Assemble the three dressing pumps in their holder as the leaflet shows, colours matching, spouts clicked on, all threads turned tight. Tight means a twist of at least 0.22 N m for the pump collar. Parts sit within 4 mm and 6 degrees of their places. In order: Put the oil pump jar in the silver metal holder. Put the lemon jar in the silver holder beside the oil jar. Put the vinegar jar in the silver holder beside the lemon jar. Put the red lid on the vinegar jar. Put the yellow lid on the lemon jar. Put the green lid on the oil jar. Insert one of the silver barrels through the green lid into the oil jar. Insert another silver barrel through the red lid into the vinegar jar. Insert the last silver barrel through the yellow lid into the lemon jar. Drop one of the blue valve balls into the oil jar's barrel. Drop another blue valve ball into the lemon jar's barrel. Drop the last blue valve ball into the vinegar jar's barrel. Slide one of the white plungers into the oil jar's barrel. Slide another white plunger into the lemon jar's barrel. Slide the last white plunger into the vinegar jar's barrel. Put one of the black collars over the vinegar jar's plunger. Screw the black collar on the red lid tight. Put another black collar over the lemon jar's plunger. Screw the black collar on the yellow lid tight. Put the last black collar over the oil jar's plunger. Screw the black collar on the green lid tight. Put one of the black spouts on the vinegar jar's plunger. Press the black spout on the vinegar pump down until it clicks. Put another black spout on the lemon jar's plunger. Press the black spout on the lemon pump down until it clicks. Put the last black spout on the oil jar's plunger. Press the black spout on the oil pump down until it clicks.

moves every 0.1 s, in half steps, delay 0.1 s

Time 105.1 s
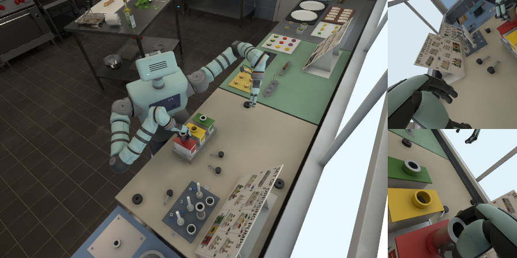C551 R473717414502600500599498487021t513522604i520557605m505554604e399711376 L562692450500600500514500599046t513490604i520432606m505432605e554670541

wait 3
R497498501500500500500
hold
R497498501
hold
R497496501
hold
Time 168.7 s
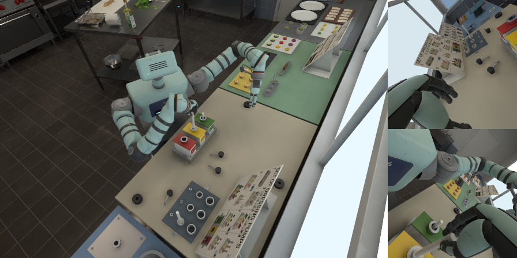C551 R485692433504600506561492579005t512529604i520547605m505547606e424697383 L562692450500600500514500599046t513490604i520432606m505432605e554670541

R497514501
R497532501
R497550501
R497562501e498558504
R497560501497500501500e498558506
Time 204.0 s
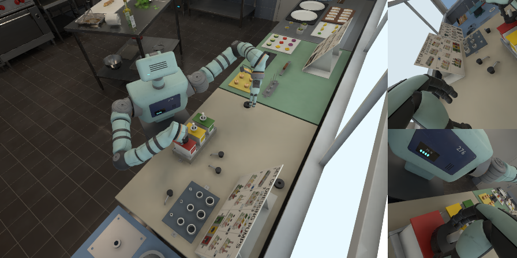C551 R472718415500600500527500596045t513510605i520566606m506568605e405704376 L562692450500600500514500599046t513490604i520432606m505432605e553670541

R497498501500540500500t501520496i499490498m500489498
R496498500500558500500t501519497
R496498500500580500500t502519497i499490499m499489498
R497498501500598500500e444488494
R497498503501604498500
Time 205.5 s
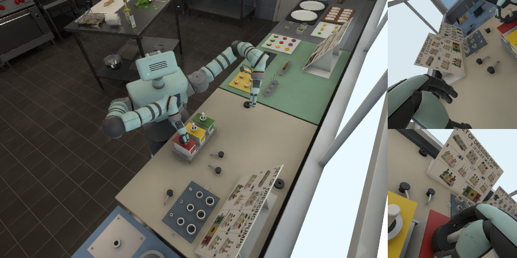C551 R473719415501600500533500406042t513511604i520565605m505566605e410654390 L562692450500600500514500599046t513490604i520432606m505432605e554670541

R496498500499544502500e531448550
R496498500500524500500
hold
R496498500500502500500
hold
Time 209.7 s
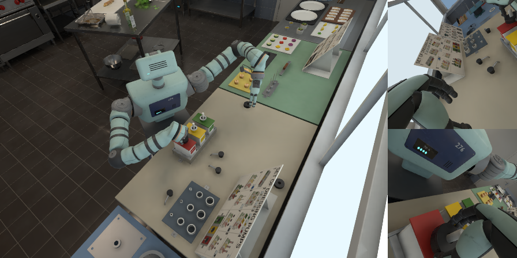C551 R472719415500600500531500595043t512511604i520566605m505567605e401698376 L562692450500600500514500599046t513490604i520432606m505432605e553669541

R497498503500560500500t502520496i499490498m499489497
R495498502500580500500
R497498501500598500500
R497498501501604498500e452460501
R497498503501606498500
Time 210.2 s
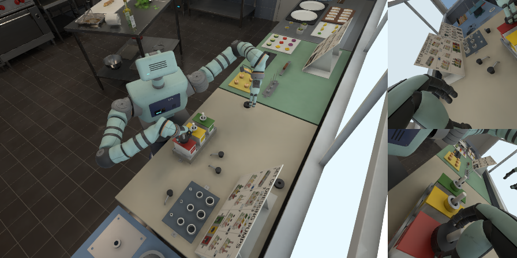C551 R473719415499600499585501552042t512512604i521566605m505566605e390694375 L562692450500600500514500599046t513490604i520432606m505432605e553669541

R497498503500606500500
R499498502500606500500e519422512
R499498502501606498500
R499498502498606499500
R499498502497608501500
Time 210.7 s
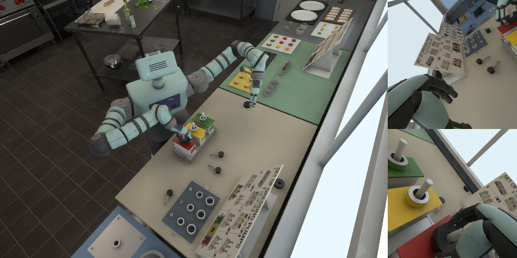C551 R473719415500600501589501455042t512511604i521565605m504566605e391674378 L562692450500600500514500599046t513490604i520432606m505432605e554670541

R499498502498604499500
R497496501498588499500
R498496499497570501500e558440557
R498498499497554501500
R496498500497542501500
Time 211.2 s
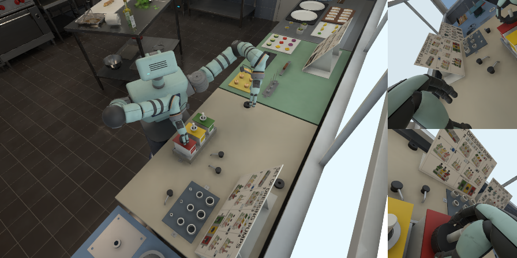C551 R473719415501600500528500404042t512511604i521565605m504566605e410649394 L562692450500600500514500599046t513490604i520432606m505432605e554670541

R496496500499526502500
hold
hold
Rt504520497i498491499
Rt503515498i499493499m501492498
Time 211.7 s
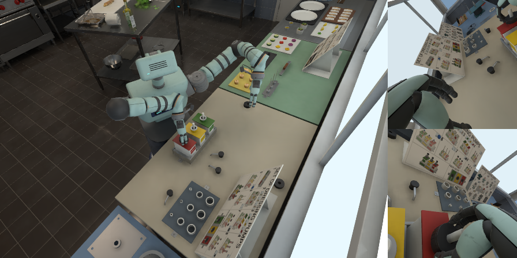C551 R473719415500600500513500401042t512511604i520566605m504566605e414644399 L562692450500600500514500599046t513490604i520432606m505432605e554669541

R499498502498504499500t500505500i500498500m500497500
R499498502498506499500t499500500i501500500m500501500e505490513
R497498501500496500500t499499500i500501500e496490509
R497498501500482500500t500499500i500502500m500502500
R497496501500466500500t500498500i500502500m500502500
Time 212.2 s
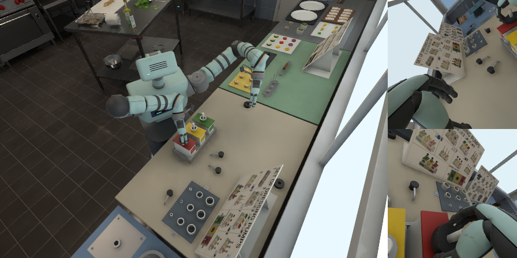C551 R473719415500600500514500401046t512509604i521567605m505568605e414643401 L562692450500600500514500599046t513490604i520432606m505432605e554670541

R496498500500450500500t500495500i500506500m500506500
R496498500502424501500
R497498503503404499500t501497500i499504500e426610409
R496498500501396498500m501501500
R496498498501394498500t501500500
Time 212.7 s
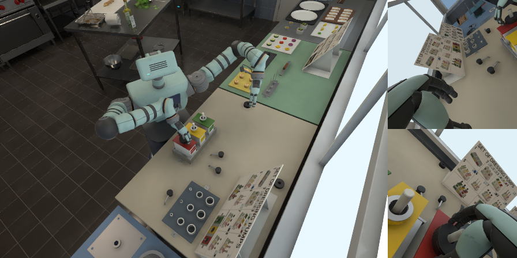C551 R473719415499600500580500440056t512505604i520573605m505574605e397664382 L562692450500600500514500599046t513490604i520432606m505432605e554670541

R498498499501394498500
R497498501501394498500
R497498501502394501500
R500498500502394501500e504580486
R500498500503392499500
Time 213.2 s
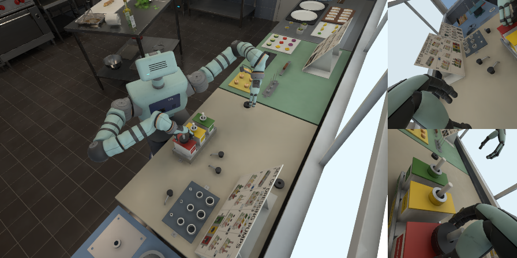C551 R473719415499600499593501537056t513505604i520573605m506574605e387688375 L562692450500600500514500599046t513490604i520432606m505432605e553670541

R499498502503392499500
R499498502502394501500
R498498504502398501500
R498496504502414501500
R498496504500436500500
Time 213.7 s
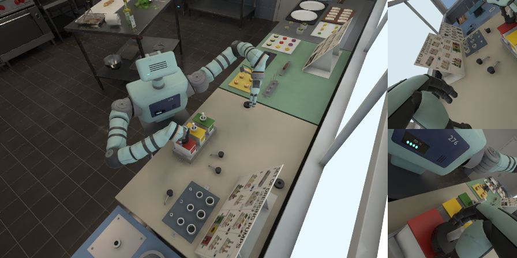C551 R473719415501600500523500597056t513505604i520573605m506574605e402696376 L562692450500600500514500599046t513490604i520432606m505432605e553670541

R497496503499466502500
R497496501499490502500
hold
hold
R495498502t500503500i500497500m500497500
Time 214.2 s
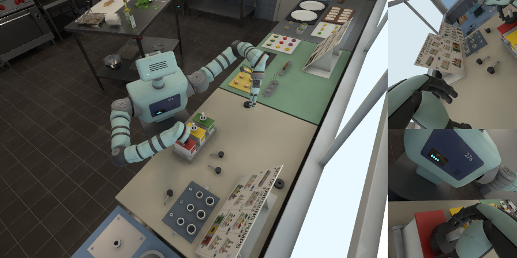C551 R473719415500600500508500600056t513505604i520573605m506574605e406695376 L562692450500600500514500599046t513490604i520432606m505432605e553670541

R495496502t500506500i500494500m500495500
R496496500500502500500m500495500
R496498500t500505500i500495500m500495500
R496498500500502500500t500505500i500495500m500495500
R496498500500504500500t500501500i500499500m499500500
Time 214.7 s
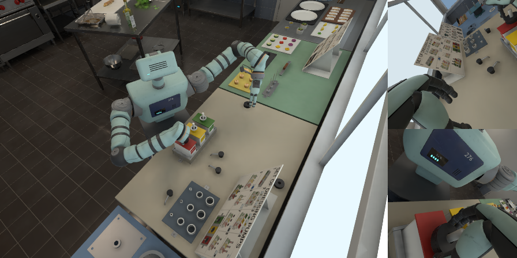C551 R472719415500600500509500600045t513510604i520567605m506568605e405695376 L562692450500600500514500599046t513490604i520432606m505432605e553670541

R496500500500506500500t501508500i500497500m500498500
R497498501500508500500t501515498i499494499m500494498
R497498501500514500500t502520497i499491499m500491498
R497498501500522500500
R497498503500540500500t502520496i499489499m500490498
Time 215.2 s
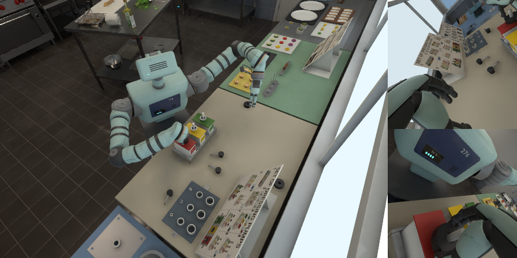C551 R472719415500600500521500598042t512512604i520567605m505567605e403695376 L562692450500600500514500599046t513490604i520432606m505432605e553670541

R497498503501558498500
R497498501501580498500
R497498501500598500500
R497498503500604500500
R497500503498606499500e456448505
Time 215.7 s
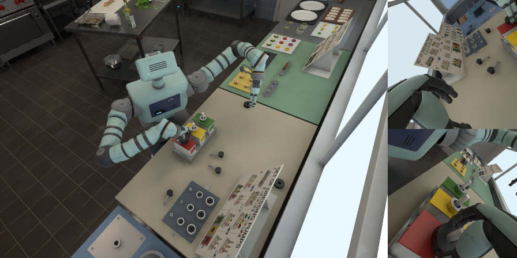C551 R472719415499600500585501553042t512512604i520566605m506567605e388689375 L562692450500600500514500599046t513490604i520432606m505432605e553670541

R497500501498606499500
R497498501501606498500
R499498502501606498500t504520496
R499498502500606500500
R499498502497606501500
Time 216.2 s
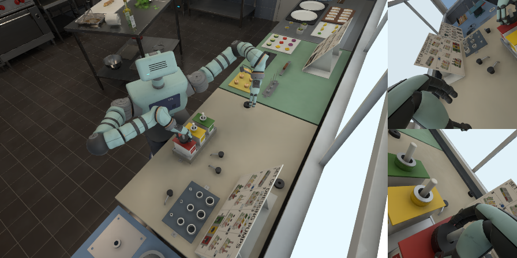C551 R473719415500600501594501465042t512512604i520566605m506567605e389673378 L562692450500600500514500599046t513490604i520432606m505432605e554670541

R499498502497608501500
R499498502497608501500
R500498500497604501500e586416584
R498498499497584501500
R498498499497558501500
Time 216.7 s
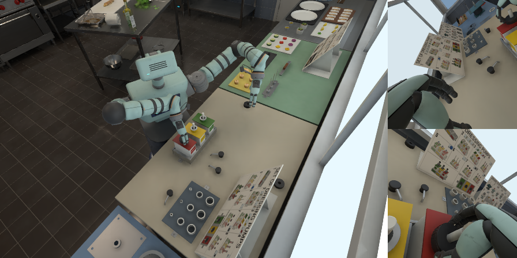C551 R473719415501600501516500401042t512512604i520566605m506567605e413644400 L562692450500600500514500599046t513490604i520432606m505432605e554670541

R496498498499530502500
R496498500499510502500
hold
hold
R497498501500504500500t502515498i499492499m500493499
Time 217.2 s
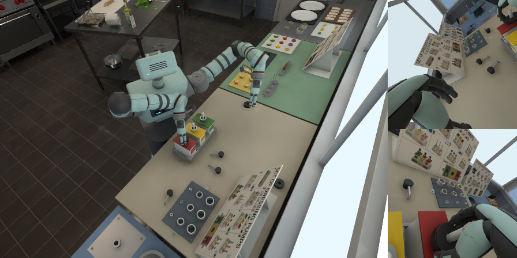C551 R473719415500600500502500400042t513512604i520567605m506566605e416641404 L562692450500600500514500599046t513490604i520432606m505432605e554670541

R497498501500508500500t500505500i500497500m500498500e508492512
R497498501500498500500t500499500i500501500m500501500e500490511
R497498501500482500500t500499500i500501500m500501500e490500493
R497498501500464500500t500499500i500502500m500502500
R497498501500448500500t500498500i500502500m500502500
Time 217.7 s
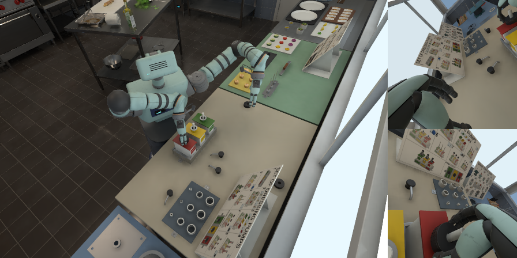C551 R473719415500600500510500400046t513510604i520568605m506568605e416640405 L562692450500600500514500599046t513490604i520432606m505432605e554670541

R496498500500424500500t500494500i500505500m500505500
R497498501502404501500t500495500m500505500e425592405
R497498501503396499500m500503500
R496498498501394498500t499499500
R496498498501394498500e421610447
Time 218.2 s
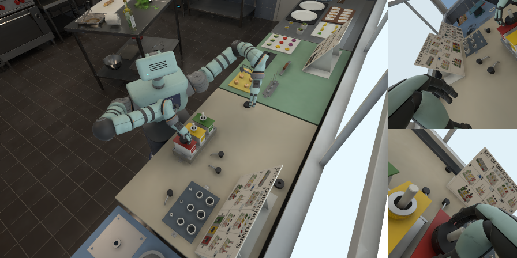C551 R473719415499600500586501449056t513504604i520573605m505573605e394663382 L562692450500600500514500599046t513490604i520432606m505432605e554670541

R497498501501394498500
R497498501501394498500t500501500
R498496499503394499500
R500498500503394499500
R500498500503394499500
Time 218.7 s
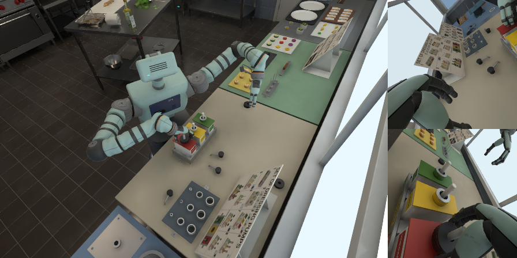C551 R473720415499600499593501537056t513505604i520574605m505573605e385682376 L562692450500600500514500599046t513490604i520432606m505432605e554670541

R499498502502392501500
R499496502502396501500
R498496504502414501500
R498496504500438500500
R497496503500466500500
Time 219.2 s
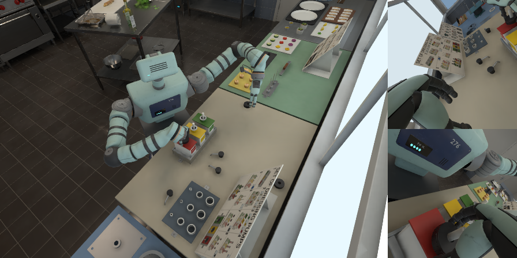C551 R473720415501600500523500597056t513505604i520574605m505573605e402693375 L562692450500600500514500599046t513490604i520432606m505432605e554670541

hold
hold
R497498501
Rt500503500i500498500m500497500
R497496501t500505500i500496500m500495500
Rt500505500i500496500m500495500
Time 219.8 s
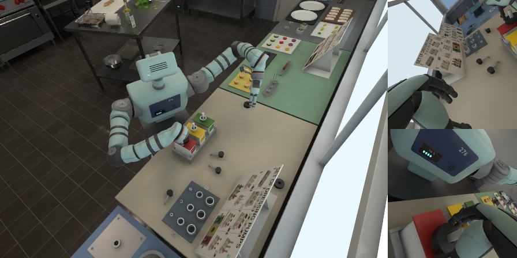C551 R473719415500600500519500598053t513506604i520573605m505572605e403693376 L562692450500600500514500599046t513490604i520432606m505432605e554670541

Rt500505500i500495500m500495500
Rt500504500i500495500m500498500
R496498500500502500500t500499500i500495500m500501500
R496498500500504500500t500501500i500500499m500499500
R497498501500506500500t500508499i500497499m500495499
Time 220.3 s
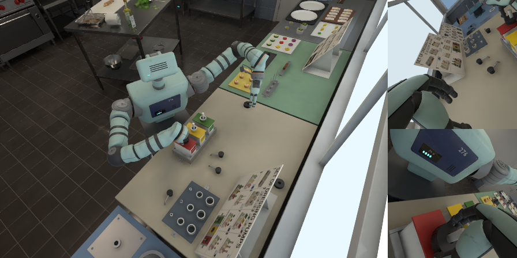C551 R473719415500600500520500598046t513510605i520567606m505569605e402693376 L562692450500600500514500599046t513490604i520432606m505432605e554670541

R497498501500508500500t501516498i499494499m500492498
R497498501500514500500t502520497i499491500m500490498
R497498501500524500500i499491499
R497498501500540500500t502520497i499490499m500489498
R497498501500558500500
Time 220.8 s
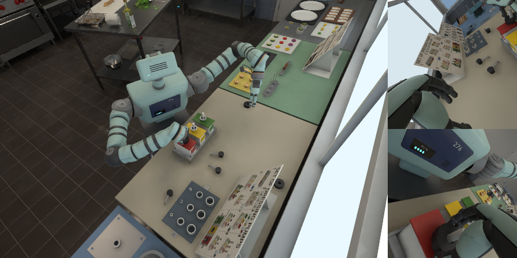C551 R473719415500600500536500593042t512512604i521566605m506567605e398693375 L562692450500600500514500599046t513490604i520432606m505432605e554670541

R496498500498580499500t502520496
R497498501498598499500
R497498503501604498500e453456508
R497498503501606498500
R497500503500606500500
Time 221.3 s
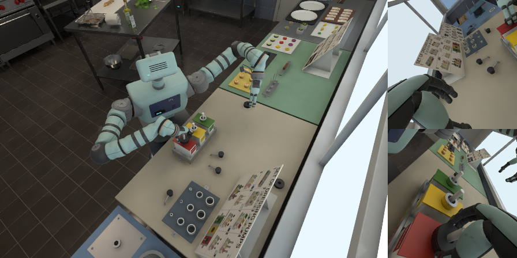C551 R473720415499600500594501534042t512512604i521566605m506567605e385681376 L562691450500600500514500599046t513490604i520432606m505432605e553670541

R498500504500606500500
R499498502498606499500
R499498502498608499500
R499498502498608499500t504520497
R500498500498606499500
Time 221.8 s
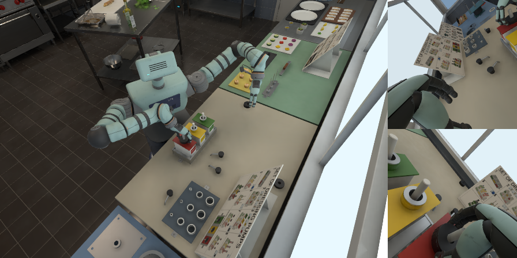C551 R473720415500600501578501438042t511512604i521566605m506567605e399657386 L562692450500600500514500599046t513490604i520432606m505432605e554670541

R498498499497600501500
R498498499497590501500
R497498501497570501500e557458561
R497498501499548502500
R498498499499524502500
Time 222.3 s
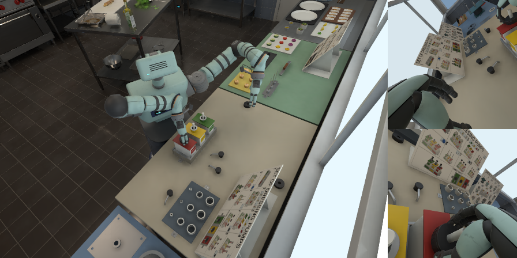C551 R473720415501600500509500400042t513512605i521566605m506567605e416641404 L562692450500600500514500599046t513490604i520432606m505432605e554670541

hold
hold
hold
R497498501500506500500t502510499i499495500m500495499
R497498501500508500500t499500500i500500501m500499500
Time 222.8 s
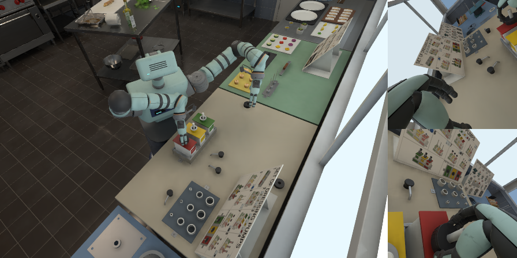C551 R473720415500600500503500400042t513512605i521566605m506567605e417640405 L562692450500600500514500599046t513490604i520432606m505432605e554670541

R497498501500498500500t500499500i500501500m500501500
R497498501500482500500t500499500i500501500m500501500
R497498501500464500500t500498500i500502499m500502500
R496498500500448500500t500498500i500503500m500503500
R496498500501424498500t500494500i500506500m500506500
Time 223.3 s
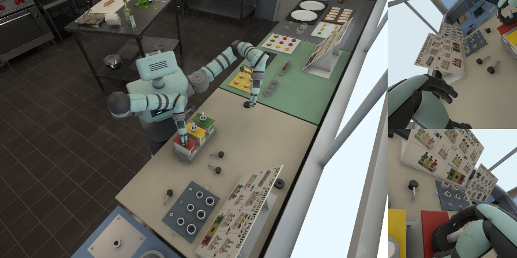C551 R473720415499600500520500402047t513509605i521568605m506570605e412643399 L562692450500600500514500599046t513490604i520432606m505432605e554670541

R497498503501404498500t500496500m500504500e426588409
R496498500500396500500i499503500
R496498498500394500500
R497498501501394498500
R497498501503394499500
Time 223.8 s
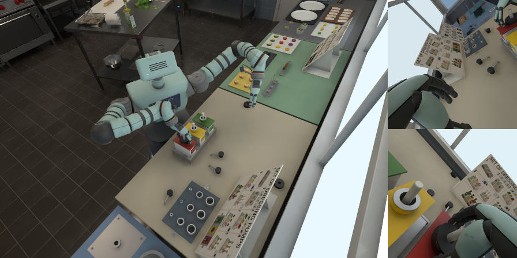C551 R473720415499600499591501458056t513505605i520574606m506574605e391669380 L562692450500600500514500599046t513490604i520432606m505432605e553670541

R498498499503394499500
R500498500503394499500
R500498500503394499500
R499498502503392499500
R499498502503394499500
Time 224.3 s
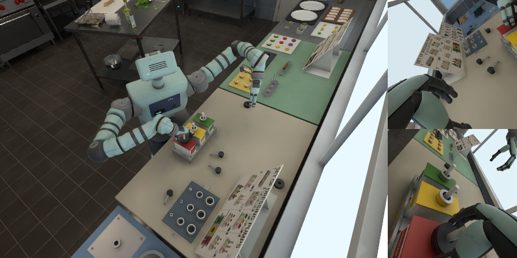C551 R473720415500600499584501555056t513505605i520574606m506574605e389688375 L562692450500600500514500599046t513490604i520432606m505432605e553670541

R499496502502398501500
R498496504502414501500
R498496504500436500500
R497496503500464500500
hold
